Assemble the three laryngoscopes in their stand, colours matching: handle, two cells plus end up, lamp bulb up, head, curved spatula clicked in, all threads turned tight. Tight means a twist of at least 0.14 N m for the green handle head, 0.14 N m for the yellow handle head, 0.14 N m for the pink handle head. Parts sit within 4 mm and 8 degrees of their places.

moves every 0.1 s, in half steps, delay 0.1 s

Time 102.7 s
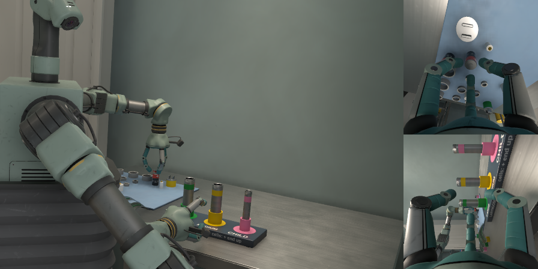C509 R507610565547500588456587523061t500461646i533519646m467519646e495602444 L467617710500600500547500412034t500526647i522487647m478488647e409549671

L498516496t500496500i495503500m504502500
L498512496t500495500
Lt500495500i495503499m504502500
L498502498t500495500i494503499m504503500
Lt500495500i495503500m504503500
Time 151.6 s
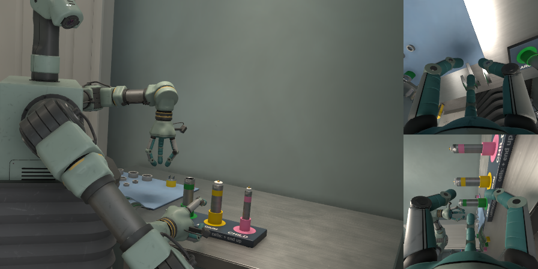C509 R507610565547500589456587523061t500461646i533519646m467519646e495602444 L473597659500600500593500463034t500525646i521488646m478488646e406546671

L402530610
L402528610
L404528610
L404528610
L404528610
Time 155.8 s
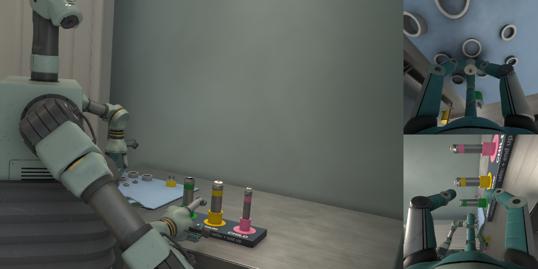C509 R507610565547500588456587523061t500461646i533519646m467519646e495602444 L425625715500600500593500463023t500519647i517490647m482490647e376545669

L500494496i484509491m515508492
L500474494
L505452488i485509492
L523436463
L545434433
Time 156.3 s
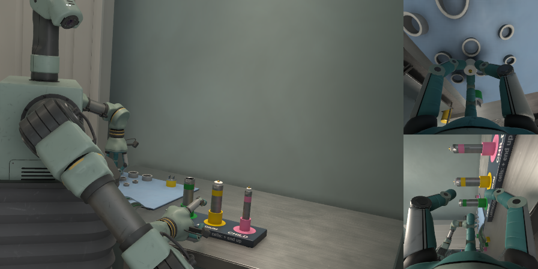C509 R507610565547500589456587523061t500461646i533519646m467519646e495602444 L426623715500600500593500463020t500517646i516491646m483490646e376544668

L567438404
L578444387
L584450379
L585454375
L587454376
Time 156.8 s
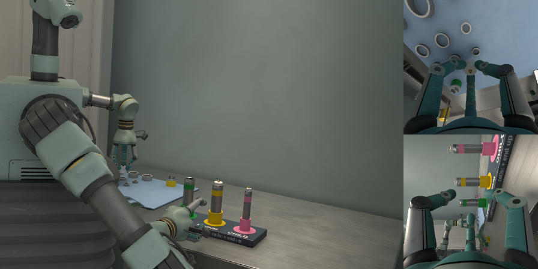C509 R507610565547500588456587523061t500461646i533519646m467519646e495602444 L438612698500600500593500463020t500517646i516491646m483490646e375543668

L585454375
L587454376
L585454375
Re502502502 L585454375e591510512
L585454375
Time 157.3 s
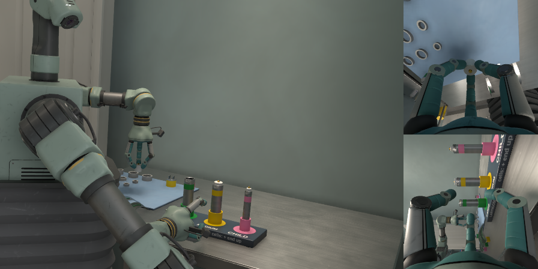C509 R507610565547500588456587523061t500461646i533519646m467519646e495602444 L455604675500600500593500463020t500517646i516491646m483490646e385545670

L585454375
L585454375
L587454376
L587456376
L587454376
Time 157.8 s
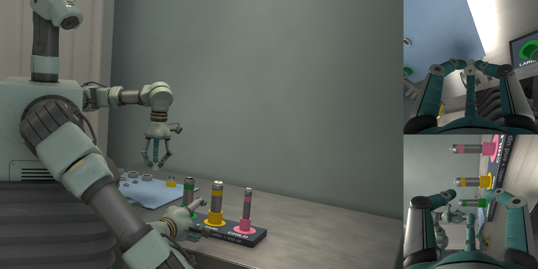C509 R507610565547500588456587523061t500461646i533519646m467519646e495602444 L472596651500600500593500463020t500517646i516491646m483490646e406546671

L585454373
L585454373
L585456375
L582462379
L576472389
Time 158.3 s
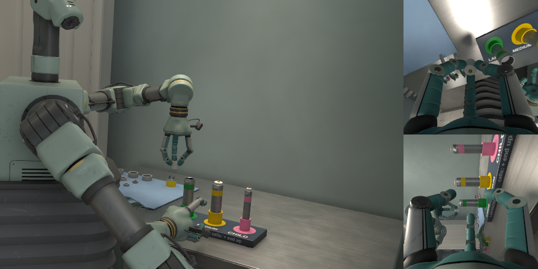C509 R507610565547500588456587523061t500461646i533519646m467519646e495602444 L490587627500600500593500463020t500517646i516491646m483490646e433544665

L556496416
L534518446
L514524475
hold
hold
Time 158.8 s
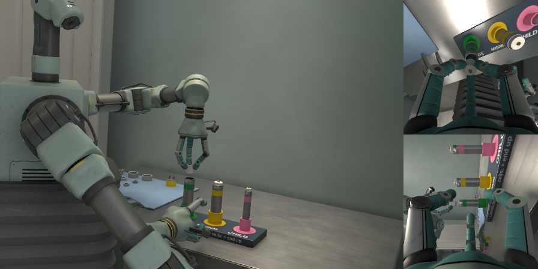C509 R507610564547500588456587523061t500461646i533519646m467519646e495602444 L501587612500600500593500463020t500517646i516491646m483490646e450544657

hold
hold
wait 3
L496498500
hold
hold
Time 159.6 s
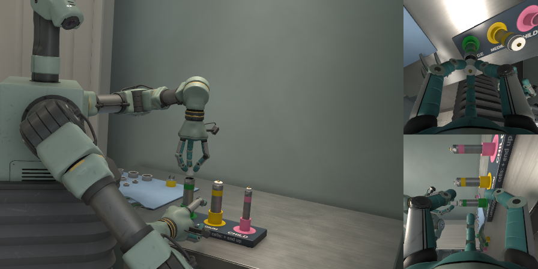C509 R507610564547500588456587523061t500461646i533519646m467519646e495602444 L501588612500600500593500463020t500517646i516491646m483490646e450545657

hold
L500504500
L502512500
L502516500
L500516498
L500514498
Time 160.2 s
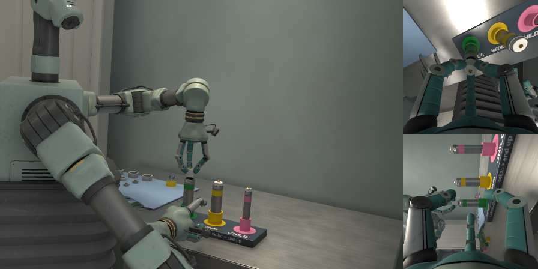C509 R507610564547500588456587523061t500461646i533519646m467519646e495602444 L501590612500600500593500463020t500517646i516491646m483490646e449546657

L498514498
hold
hold
hold
L498504500498502500500
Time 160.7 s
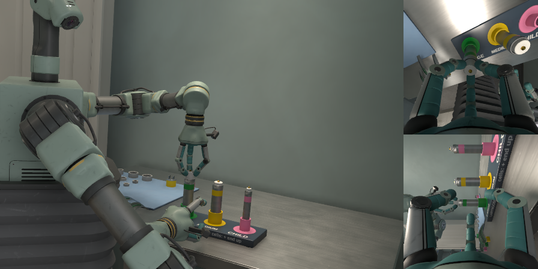C509 R507610564547500589456587523061t500461646i533519646m467519646e495602444 L502592612500600500593500463020t500517646i516491646m483491645e449547657

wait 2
L498502500500500500500
Lt500491496i488506494m511506495
L498498500t500497499i496502499m504502499
L498496498t500501500i501500500m499500500
Lt500502500i502499500m498499500
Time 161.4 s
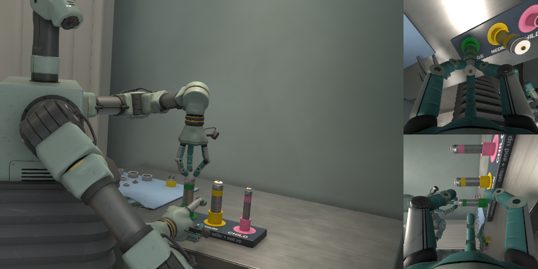C509 R507610564547500588456587523061t500461646i533519646m467519646e495602444 L502592612500600499593499462021t500517646i516491646m483490646e449547657

L498496498t500503500i503499500m498499500
Lt500504500i503498500m497498500
Lt500506500i504498500m496497500
L496496500
Lt500503500m499499500
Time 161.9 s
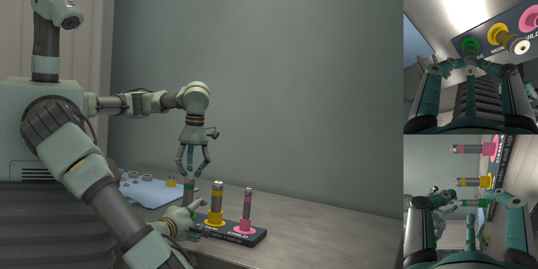C509 R507610565547500589456587523061t500461646i533519646m467519646e495602444 L502592612500600499593500462030t500523646i520489646m479488646e449547657

L496494500
L498482498
L498470498t500496501i497501501m502501501
L498472498t500489501i491505501m509505501
Lt500488500i490506500
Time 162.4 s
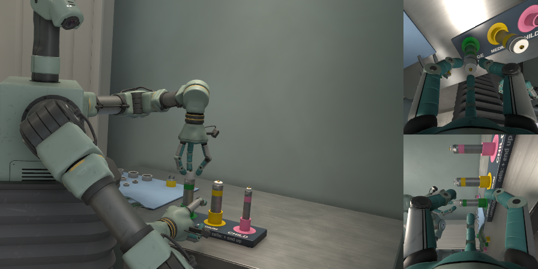C509 R507610565547500589456587523061t500461646i533519646m467519646e495602444 L502590612500600499593499462034t500525647i521488646m478487646e449546657

L498490498t500493500i495503500
Lt500497499i496503499m505503499
Lt500494498i493504497m507504497
L498498500t500499500i498501500m502501500
L498506500t500495498i494503497m505503497
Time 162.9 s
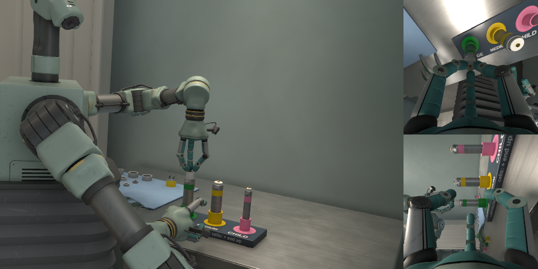C509 R507610564547500588456587523061t500461646i533519646m467519646e495602444 L502588612500600499593499462010t500513646i511494646m488493646e450544657

L496514500t500502501i502499501m499499501
L496520498
L496524498t500503501
L496530498i504498502m497498502
L498534500t500503501i504497503m496498503
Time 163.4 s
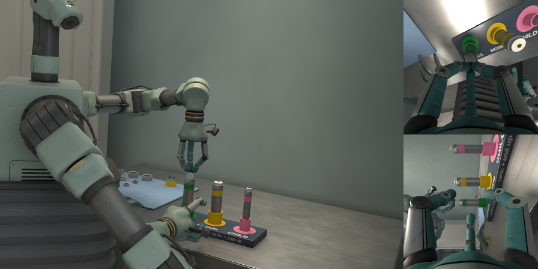C509 R507610564547500588456587523061t500461646i533519646m467519646e495602444 L501590612501600499593499462004t500511646i508495645m491495645e449546657

L498538500i505497503
L496542502i505496504m495497504
Lt500503501i506496504m494497504
L496528502t500504501i506495504m494496504
Lt500504502i507495505m493496505
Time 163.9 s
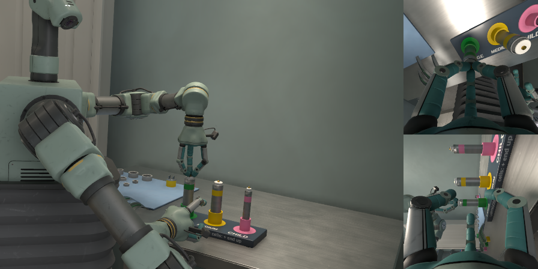C509 R507610564547500589456587523061t500461646i533519646m467519646e495602444 L501592612501600499593499463005t500512646i509496644m492495645e449548657

Li507494505m492495505
Lt500500501i505496503m495497503
Lt500494497i498500500m502501500
R504498502t500503500i497498500m503498500 L498524502t500493496i496501499m504502499
R528498506t500504500i496498500m504498500 L498508502
R555498512t500504500i496498500m504498500 L496486502
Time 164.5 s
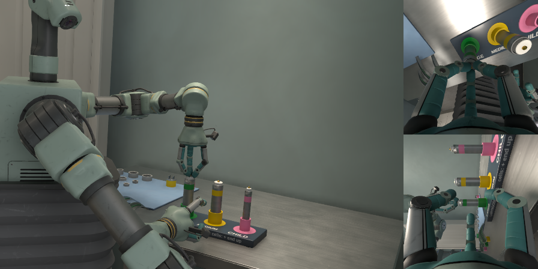C509 R507610564547500589456587523060t500461646i533519646m467519646e495602444 L501593612501600499593499462002t500513646i507497643m494497643e449548657

R581496516t500504500i496498500m504498500e533468510 L497458510502500502500t500497499
R595496518t500502500 L498436524502500500500
R599494519t500512497i485491495m515491495 L498436560504500498500t500501500i501500500m499499500
R601494517t500503500i495497499m505497499 L498458596504500496500t500508501i507496501m493496501e454472527
R597494517t500512496i485491494m515491494 L497492626504500494500t500516502i515491502m485491502
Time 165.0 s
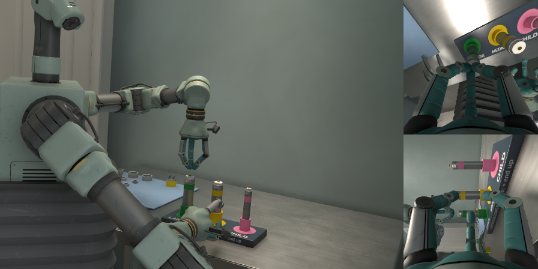C509 R522610567546500589456587523044t500469646i525515646m475515646e500597446 L502586615500600500593500462000t500510645i506496644m494496644e448542658

R591496516t500495502i507504503m493504503 L500518642504500494500i515491502m485491502
R563496512i508505503m492505503 L502534648506500496500t500509501
R538496507 L502540648506500496500m494497501
L502542646506500494500
L500542644506500494500t500501500
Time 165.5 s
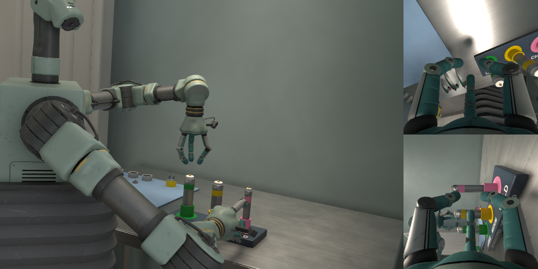C509 R538610571546500589456587523045t500469647i526515646m474515646e504594450 L502589642503600503593498462035t500526647i522487646m478487646e436542664

L500542644506500494500
L500544644506500494500
L502544644506500494500
L502544644506500494500
L502544644508500495500
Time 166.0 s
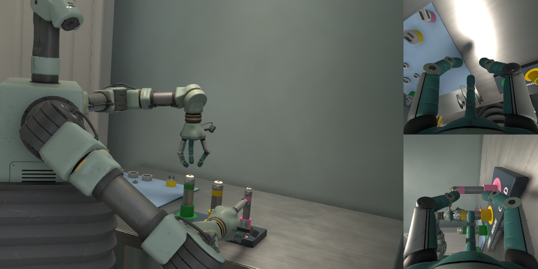C509 R538610571547500589456587523047t500468647i527516647m473516647e504594450 L503597671506600506593497462037t500527647i523487646m477487647e429545667

L500542642
L501546638508500497500
L501548628506500496500
L502554594506500496500
L500554558
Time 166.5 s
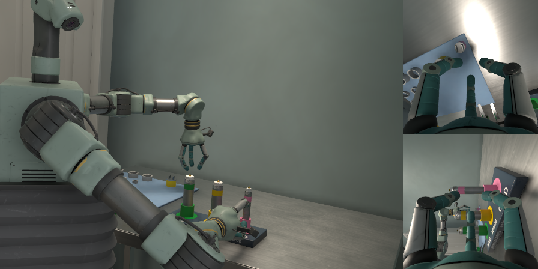C509 R538610571547500588456587523047t500468647i527516647m473516647e504594450 L503607699509599510592496462037t500527647i523487646m477487647e433549665

L498540526
L497522508502500498500
hold
hold
hold
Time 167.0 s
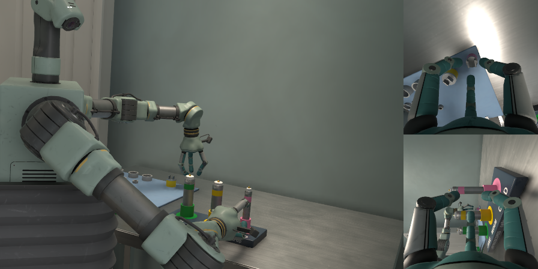C509 R538610571547500588456587523047t500468647i527516647m473516647e504594450 L504615707510599511592495462037t500527647i523487646m477487647e437553663

hold
hold
L498496494
L499494492
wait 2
L498496496
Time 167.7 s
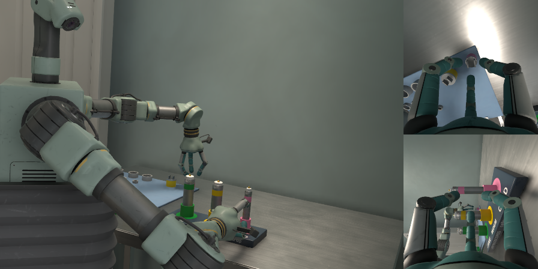C509 R538610571547500588456587523047t500468647i527516647m473516647e504594450 L504615707510599512592495462037t500527647i523487646m477487647e437553663

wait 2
L498510496
L498522498
L498534498
L498538496
L498536496
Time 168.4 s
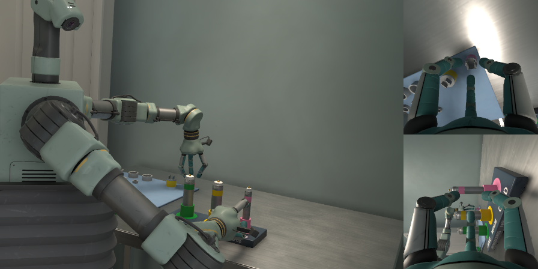C509 R538610571547500588456587523047t500468647i527516647m473516647e504594450 L504618707510599512592495462037t500527647i523487646m477487647e438554663

L496532496
L496524496
L496520496t500496500i497501501m504502500
L496512496t500495500i497502501
L498506496t500495500i496502500m505502500
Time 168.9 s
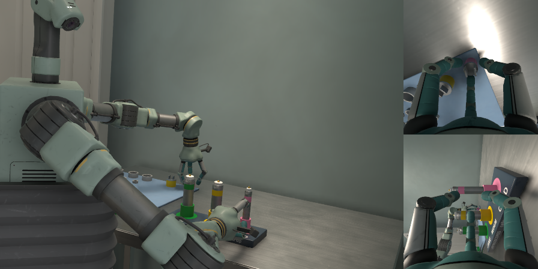C509 R538610571547500589456587523047t500468647i527516647m473516647e504594450 L504624707510599512592495462036t500526647i522487646m477487647e438558662

L498502496t500495500i495503500m505503500
Lt500495500i495503500m505503500
Lt500495500i495503500m500501500
Lt500497499i496502498m504503498
Lt500493497i491505495m510506495
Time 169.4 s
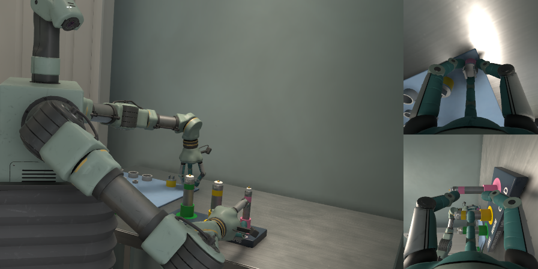C509 R538610571547500588456587523047t500468647i527516647m473516647e504594450 L504626707510599512592495462025t500520648i518489648m482489647e439558662

Lt500489494i486508492m515509492
Lt500493496i490506495m510506495
hold
R504496506 L496484496
R512494523 L498464494502498500500
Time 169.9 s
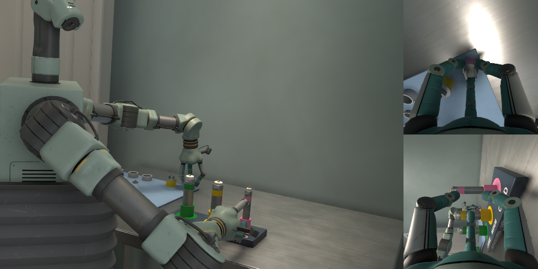C509 R538610571547500588456587523047t500468647i527516647m473516647e504594450 L504626707510599512592495462023t500520646i517490647m483490646e439558662

R521492540 L506444474
R529492550 L518432441
R529492552 L528432406500496500500
R529494552 L538436378e500484500
R525496546 L541444364500494500500e512488495
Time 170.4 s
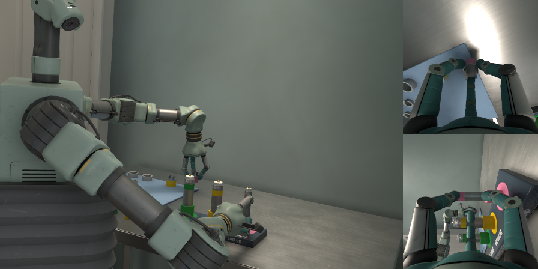C509 R543609579546500589456587523047t500468647i527516647m473516647e506594457 L507616698510599512593495464023t500520646i517490647m483490646e436554664

R521496540 L546448357
R514498527t500509500i493495500m507495500 L546450357500494500500
R509498515t500512500i489494500m511494500 L546450357
Rt500513500i489494500m511494500 L546450357500494500500
Rt500504499i495497498m505497498 L546450355
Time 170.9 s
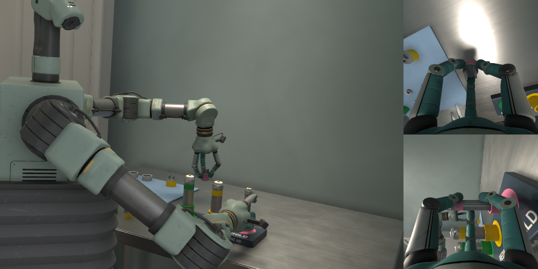C509 R547609586547500589456587523031t500477647i520512647m479512647e507594465 L516607671509599513594495467023t500520646i517490647m483490646e439551662

Rt500511494i485491491m516491491 L546452357500494500500
Rt500521487i474485481m529484480 L546452357
Rt500526484i469484476m534480474 L546452357498496500500
Rt500522487i476490483m534480474 L546450357498496500500
Rt500517490i481497489m538477470 L546450357498496500500
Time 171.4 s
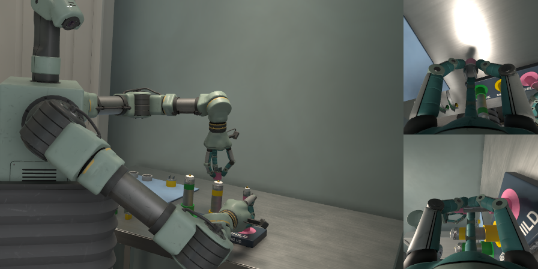C509 R547609586546500589456587523012t500488641i507497638m480512646e507594466 L526598644509599513595495470023t500520646i517490647m483490646e451546656

Ri482499490m536478473 L546450357500494500500e587480424
Ri481499490 L546452357
Ri481500489 L546452357500494500500m510504495
R498498498 L546452357
Ri481501489m536477472 L546452357500496500500
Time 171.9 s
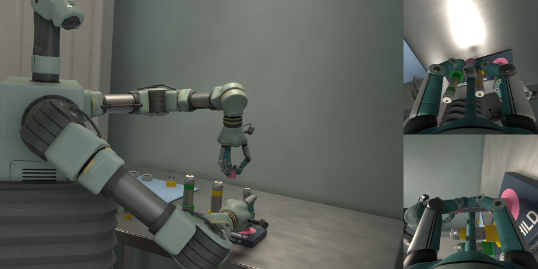C509 R547609586547500588455586523012t500488642i506497639m480512646e507594466 L536589616508599513596495473023t500520646i517490647m483490646e467542642

L546456359500496500500
Ri480502489 L543462365500494500500
L536480388
Ri480503489m536476471 L521508423
Rt499516491 L509522459
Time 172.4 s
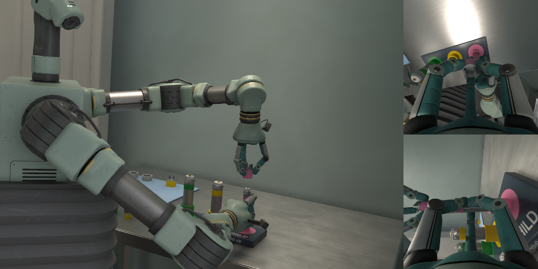C509 R547609586547500588455586523012t500489642i506497639m480512646e507594466 L545582591508599514597496476023t500520646i517490647m483490646e480535622

Rt499516491i480504490 L501522484
hold
L498502500
hold
Rt499516491i480505490m536475470
hold
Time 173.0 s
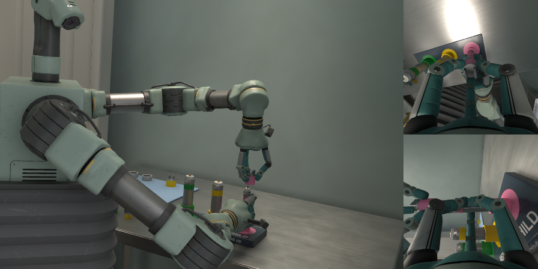C509 R547609586547500588456587523012t500489642i506498639m480512646e507594466 L546585588508599513597495476023t500520646i517490647m483490646e483537618

Rt499515491i480506491
hold
Rt499515491i480507491 L496498504
L496498506
hold
Rt499515491i480508491m536475469 L496498502
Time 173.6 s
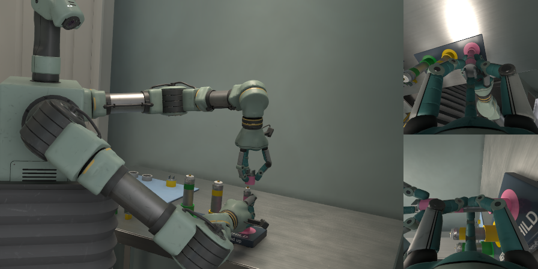C509 R547609586547500588456587523012t500489642i506498640m479512646e507594466 L546586588508599513597495476023t500520646i517490647m483490646e482537618

Rt499515492i480509491
Rt499514492m536474469
Rt499514491i480510491
Rt499514491
Rt499514491m536474468 L496502500498502500500i490506495m509505497
Rt499514492i481511492 L496506500496504502500
Rt499513492 L496512500
Rt498513492i481511492 L496516500
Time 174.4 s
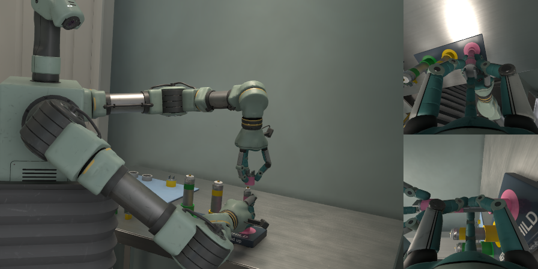C509 R547609586547500588456587523012t500489642i506498640m479512646e507594466 L546586588508599513597495476023t500520646i517490646m482490647e482538619

Rt498513492 L496520500
Rt498513492m537474468 L496524500
Rt498513492 L496524500
Rt498513492 L498524502
Rt498513492m537474467 L498516502m510505495
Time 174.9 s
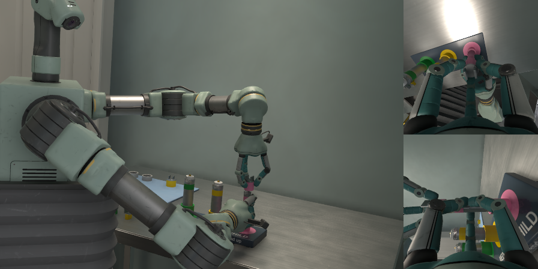C509 R547609586547500588456587523012t500489642i506499640m479512646e507594466 L545591588507599512597496475023t500520646i517490646m482490647e482541619

Rt498513492 L496512500t500492497i489506495m511505495
Rt498511494i485512495m534475471 Lt500491496i487506494m511506495
Rt498513493i483511493m536474468 Lt500489496i486506493m512506495
Rt498513493m537474467 Lt500489495
Rt498513492i482511493 L498508502
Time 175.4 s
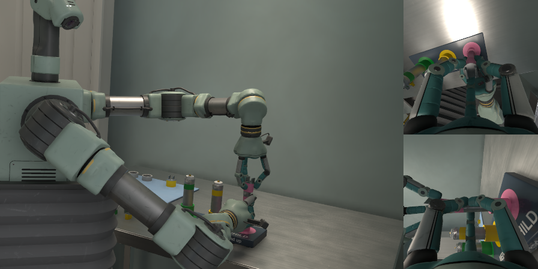C509 R547609586547500588456587523012t500489643i507499640m479512646e507594466 L545592588508599511597496475023t500520646i517491646m484491646e482542619

Rt498513492
Rt498513493 L498496502
Rt498513493 L498484502
Rt498513492i483511493 L498468502500500500500
Rt498513492 L498454500
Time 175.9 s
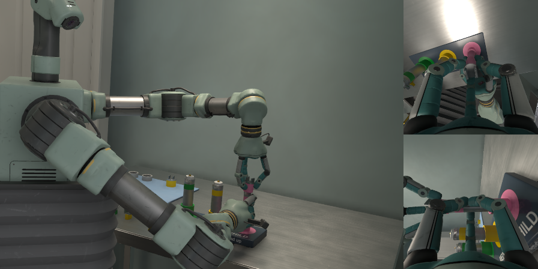C509 R547609586547500588456587523012t500488643i507499640m479512646e507594466 L545592588507599511597496475023t500520646i517490646m483490646e482541619

Rt498513492 L496456500t500492497i490506495m510506495
Rt498513493i483512494 Lt500493498i491506496m509505496
Rt498513493 L496484500
Rt498513493m537474466
Rt498513492
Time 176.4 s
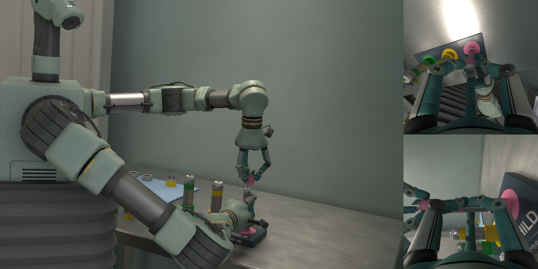C509 R547609586547500588456587523012t500489643i507499640m479512646e507594466 L545586588507599511597496475023t500520647i517490646m482490647e482537619

Rt498513492
Rt498513493
Rt498513493 L496502500498502498500
Rt498513493 L494510500494504498500
Rt498513493 L494516502494506496500
Rt498513493m537473466 L494518502494504498500
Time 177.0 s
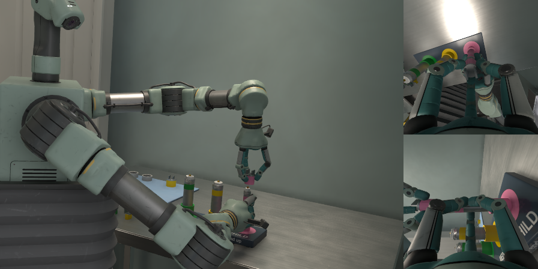C509 R547609586547500588456587523012t500489643i507499640m479512646e507594466 L545586588508599510596495474023t500520647i517490646m482490647e481538621

Rt498513493 L496520502
Rt498513493 L496524500
Rt498513493 L498526500
Rt498513492i484512494 L498524500
Rt498512492 L498516500
